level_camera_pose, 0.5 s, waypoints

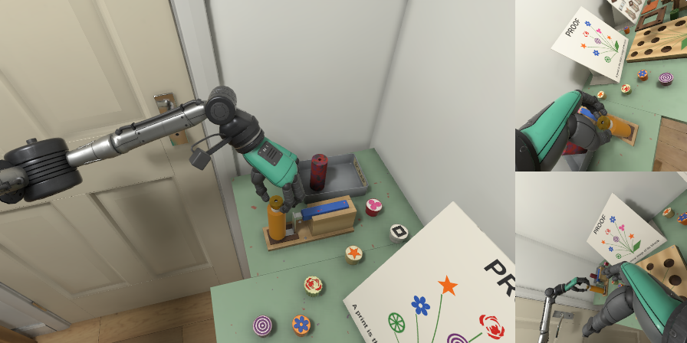R -26 449 -40, -32 -10 94, 91 26 33, 96, tips 15 -12 123, 21 106 124, 4 106 125, -13 107 122, -28 104 102. L -4 540 384, -1 100 1, -88 -2 48, 28, tips 16 -26 124, 24 -69 125, 6 -69 125, -10 -42 56, -22 -42 51. Base. Camera 691, -6 76 65, 100 7 0
R493612240468490594591526533096t500500500i500500500m500500500r500500500l500500500 L499635346499600501412498548028t500500500i500500500m500500500r500500500l500500500 B500500500

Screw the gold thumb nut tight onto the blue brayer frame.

R494612240 L499635345499600501418500442034t500503500i500498500m500498500r500502506l501502506
